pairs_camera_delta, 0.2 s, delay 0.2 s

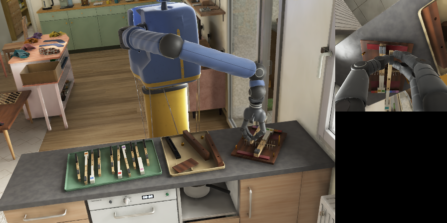R 442 131 1859, 3 86 50, -89 -20 41, 4, tips 0 -14 176, 15 13 177, -15 13 177. Base. Camera 1131, -8 -89 -45

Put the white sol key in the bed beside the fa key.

position x=+0 y=+21 z=+9 rotation rx=-0.2 ry=+0.2 rz=-0.4 grip=-4 thumb thumb_x=+0 thumb_y=+26 thumb_z=-14 index index_x=+0 index_y=-21 index_z=-10 middle middle_x=+0 middle_y=-22 middle_z=-11 | base forward=+0 left=+0 turn_left=+0.0
